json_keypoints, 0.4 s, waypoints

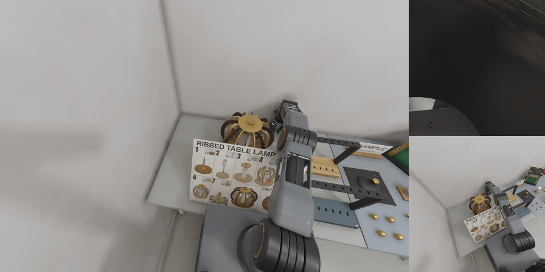R 676 -136 16, 0 0 -100, 55 -83 0, 27. Base. Camera 14 179 737, 61 10 -79, 17 -99 0
{"arm": {"points": [676.3, -136.0, 135.8, 663.1, -116.7, 15.7, 689.1, -156.1, 15.8]}, "base": [0.0, 0.0, 0.000]}

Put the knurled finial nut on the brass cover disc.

{"arm": {"points": [670.5, -130.4, 194.8, 656.1, -116.5, 74.8, 685.0, -145.0, 74.9]}, "base": [-0.9, 0.0, 0.000]}
